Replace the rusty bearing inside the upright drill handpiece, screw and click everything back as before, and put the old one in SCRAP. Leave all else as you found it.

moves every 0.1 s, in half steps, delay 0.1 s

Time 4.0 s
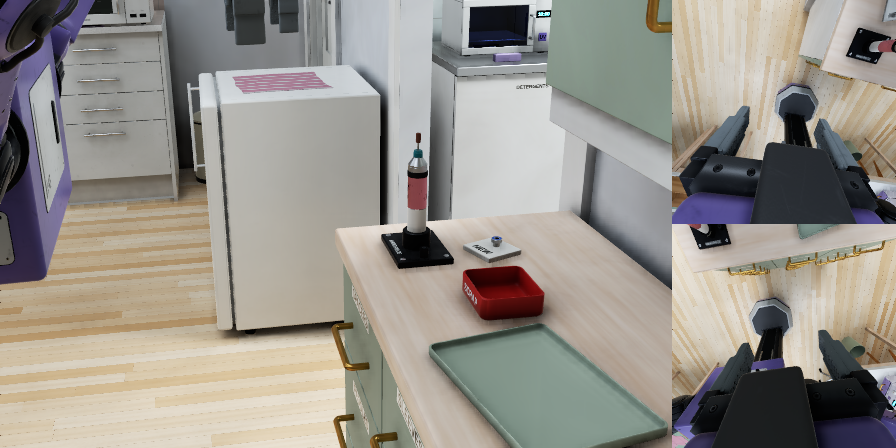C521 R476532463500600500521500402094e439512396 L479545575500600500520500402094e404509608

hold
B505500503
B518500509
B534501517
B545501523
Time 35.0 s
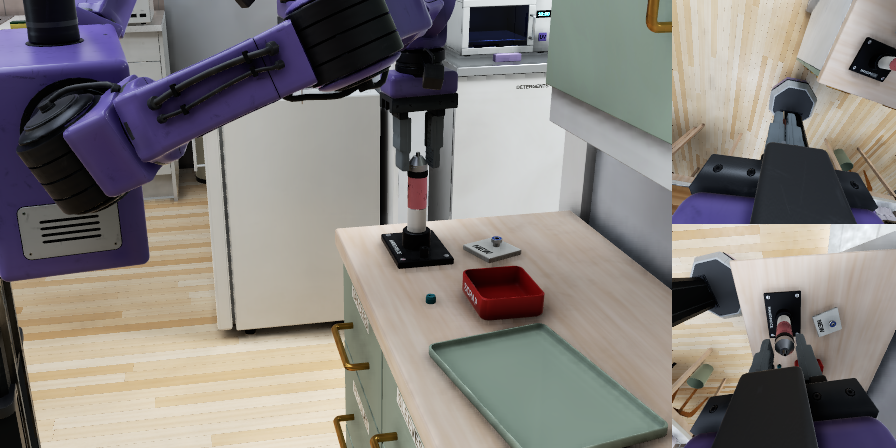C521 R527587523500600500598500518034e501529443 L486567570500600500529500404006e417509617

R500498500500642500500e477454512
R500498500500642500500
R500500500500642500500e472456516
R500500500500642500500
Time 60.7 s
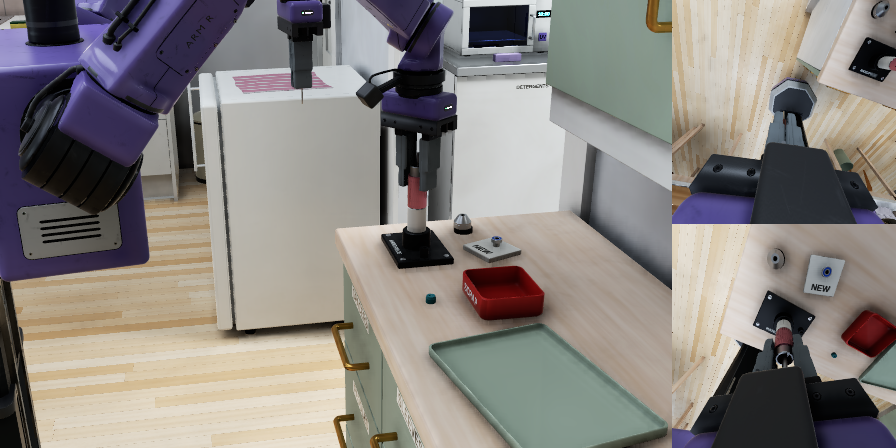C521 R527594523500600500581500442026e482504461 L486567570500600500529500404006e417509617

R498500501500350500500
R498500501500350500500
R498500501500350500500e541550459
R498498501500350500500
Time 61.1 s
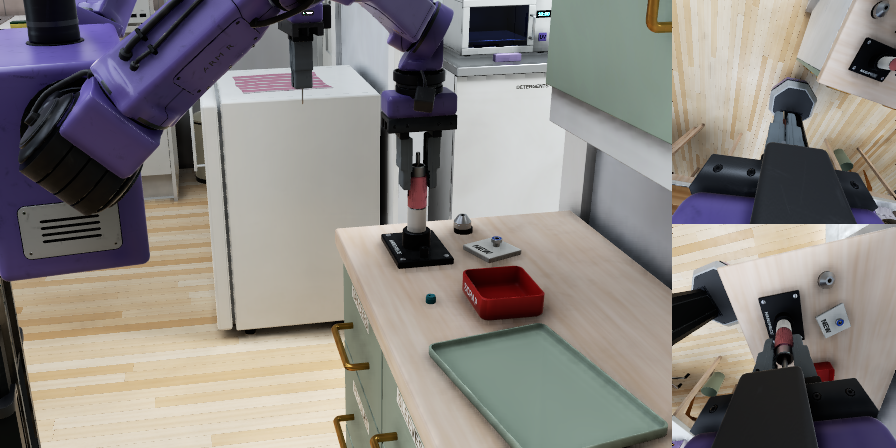C521 R527594523500600500596500527026e490510453 L486567570500600500529500404006e417509617

R498498501501352502500
R498498501501352502500
R498498501501352502500e532554473
R498498501500350500500
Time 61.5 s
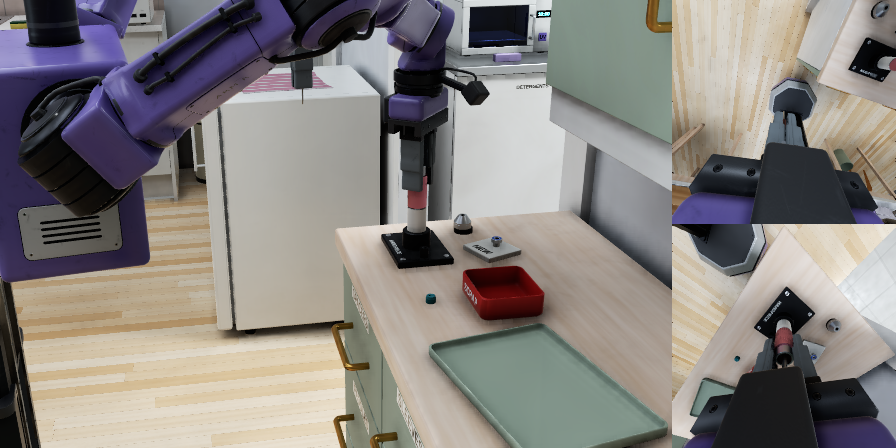C521 R527594523500600500539500592026e496519447 L486567570500600500529500404006e417509617

R498498501500350500500
R498498501500350500500e524552482
R498498501500350500500
R500498500500350500500
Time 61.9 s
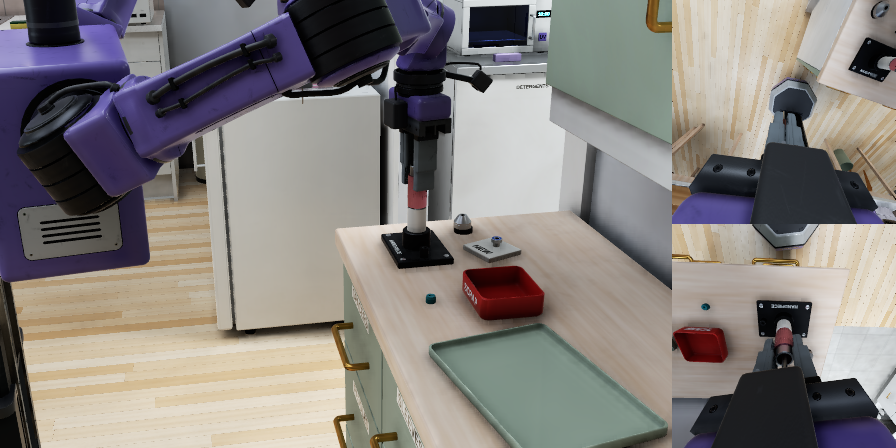C521 R527593523500600500452500588026e501528444 L486567570500600500529500404006e417509617

R500498500500352500500e518552487
R500498500500352500500
R500498500500360500500
R500498500500400500500
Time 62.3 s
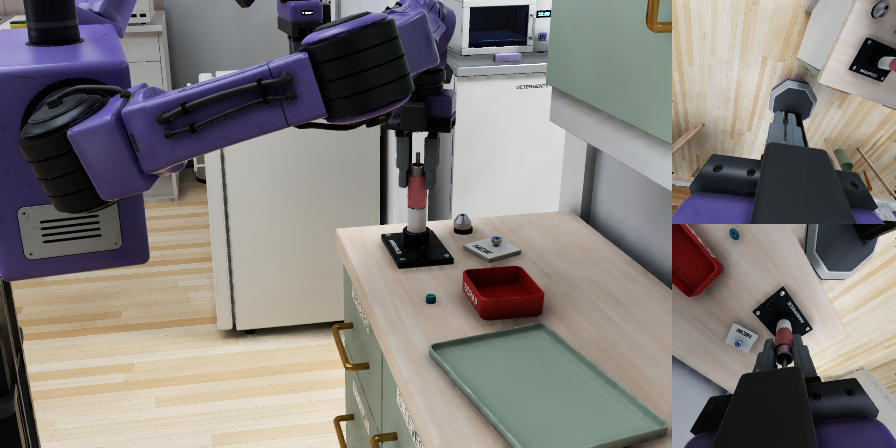C521 R527593523500600500402500518026e504537442 L486567570500600500529500404006e417509617

R500498500500448500500
hold
R500498500500496500500
hold
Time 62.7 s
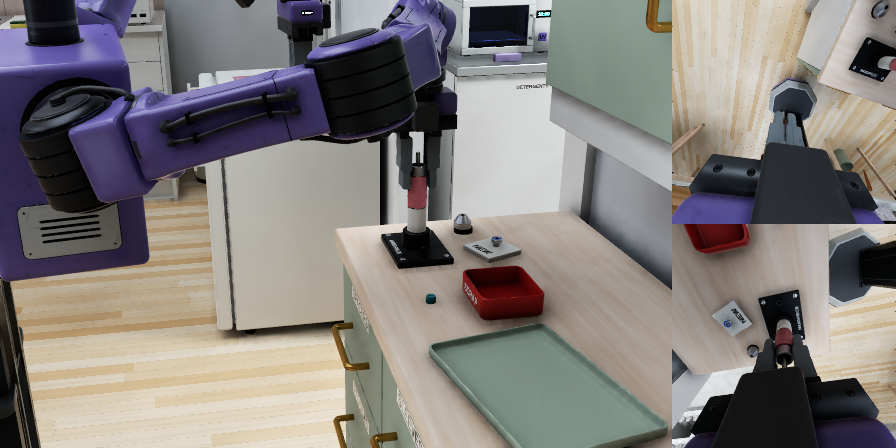C521 R527593523500600500401500485026e505540442 L486567570500600500529500404006e417509617

hold
R500498500500548500510e497490500
R500498500500596500508
R499500498500630500500
R497500500500640500500e485454504
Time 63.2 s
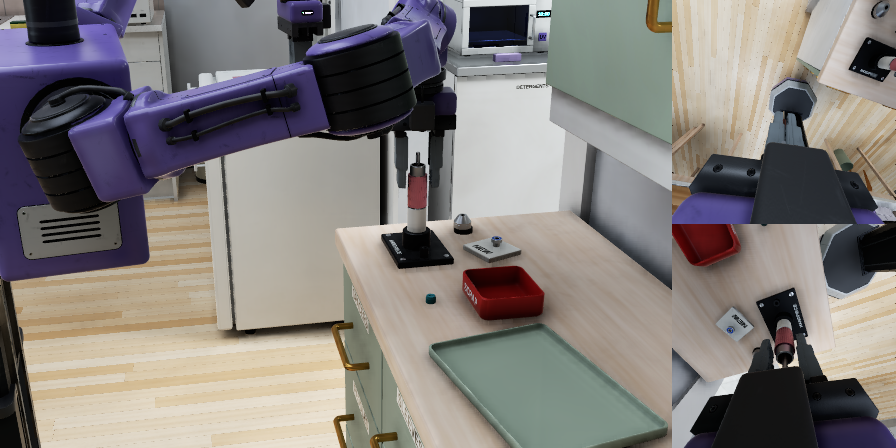C521 R527593523500600500400500508034e505539442 L486567570500600500529500404006e417509617

R498500501500642500500
R498500501500642500500
R500500500500642500500e480454510
R502500499500644500500
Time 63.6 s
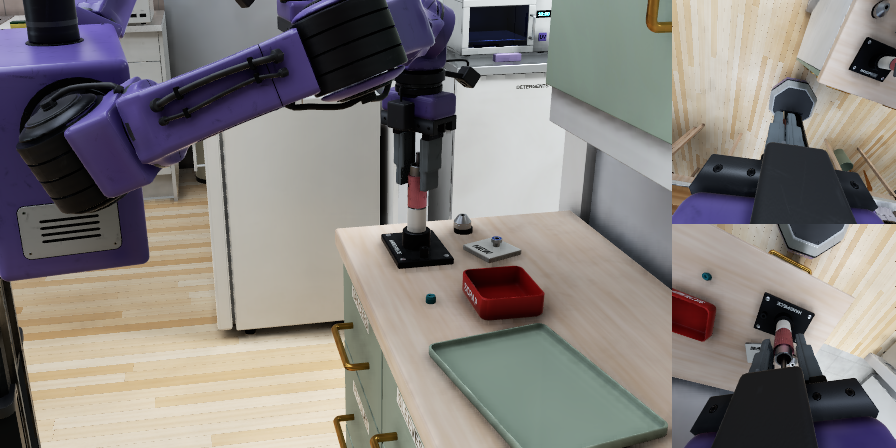C521 R527593523500600500440500580034e502530443 L486567570500600500529500404006e417509617

R500500500500644500500
R500498500500644500500e475452516
R500498500500642500500
R500498500500642500500
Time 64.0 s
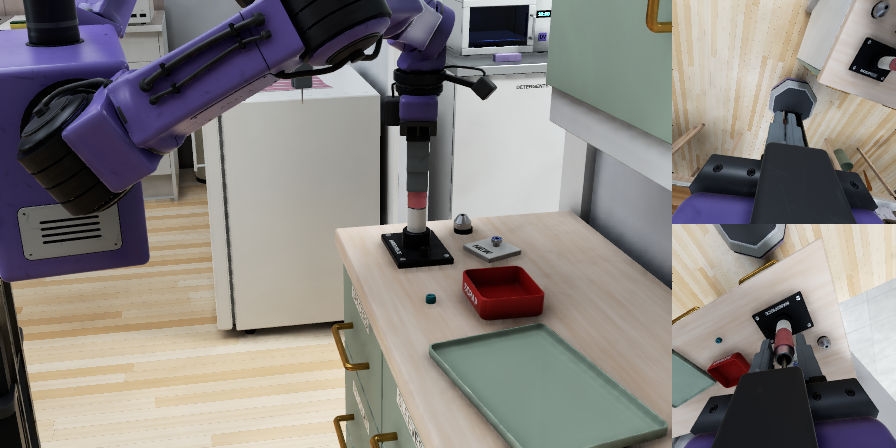C521 R527593523500600500521500598034e498522446 L486567570500600500529500404006e417509617

R500500500500642500500
R500500500500642500500e466456528
R499500498500642500500
R499498498500642500500
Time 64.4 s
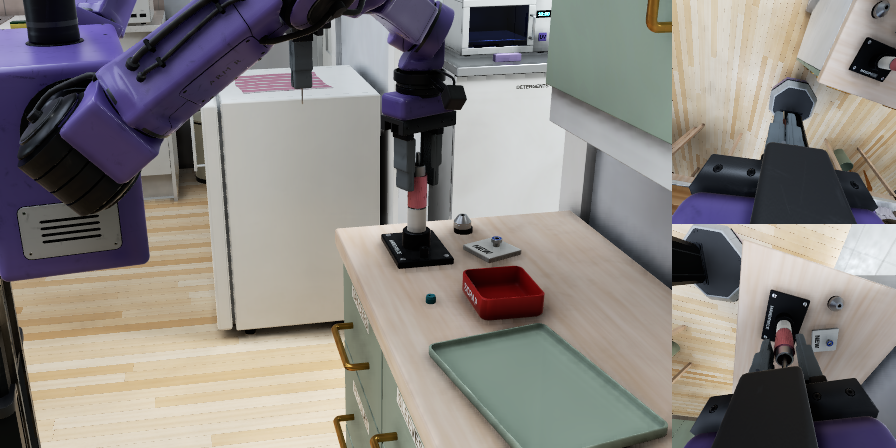C521 R527594523500600500588500548034e492514451 L486567570500600500529500404006e417509617

R500498500500644500500
R500498500500644500500e460464540
R500498500500642500500
R500500500500642500500
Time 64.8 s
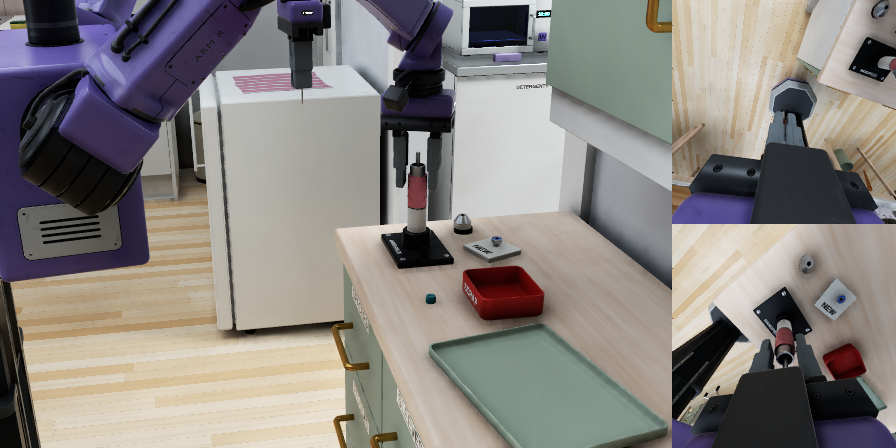C521 R527593523500600500594500465034e485506457 L486567570500600500529500404006e417509617

R502500499500642500500
R500500500500638500500
R500498500500618500500
R500500500500592500466
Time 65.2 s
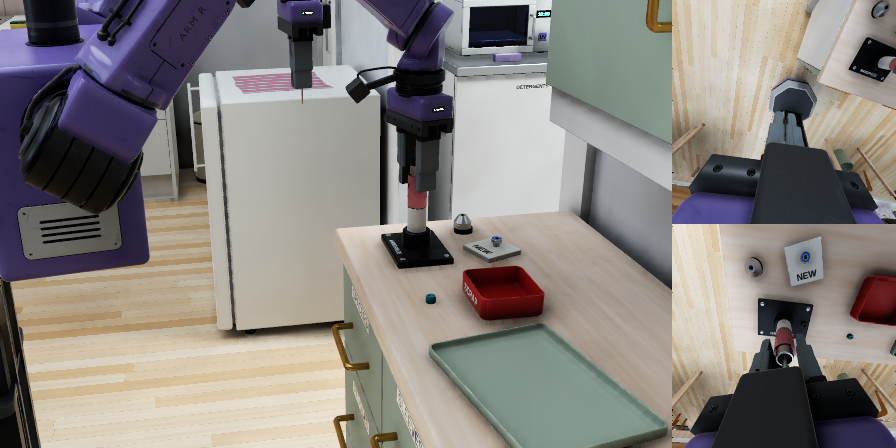C521 R527593523500600500536500407034e477502466 L486567570500600500529500404006e417509617

R500500500500556500500
R500500500
hold
R500500500500492500500
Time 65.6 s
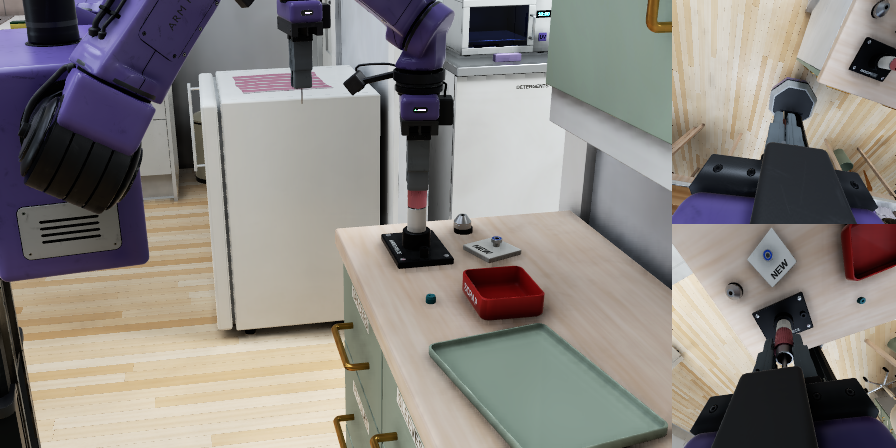C521 R527593523500600500494500400026e473500471 L485567570500600500529500404006e417509617

R500500500500450500500e521506474
R500500500500402500500
R500500500500368500500
R500500500501354502500
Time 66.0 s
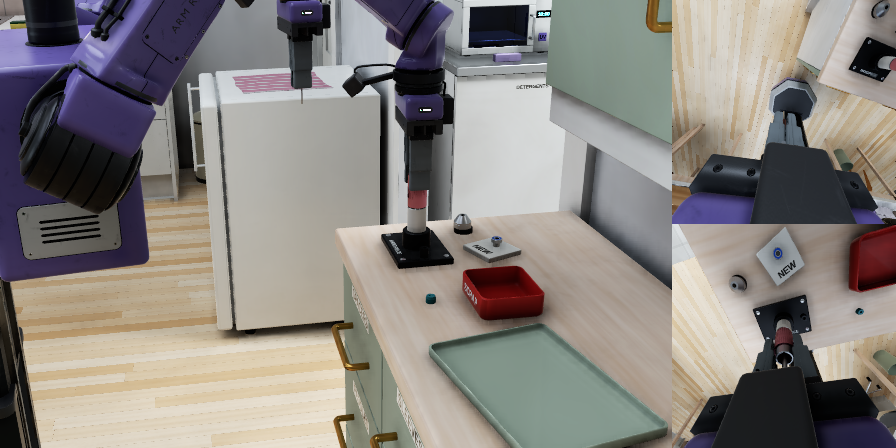C521 R527593523500600500518500402026e476501468 L485567570500600500529500404006e417509617

R500500500501352502500
R500500500500350500500e552534446
R500500500500350500500
R498500501500350500500
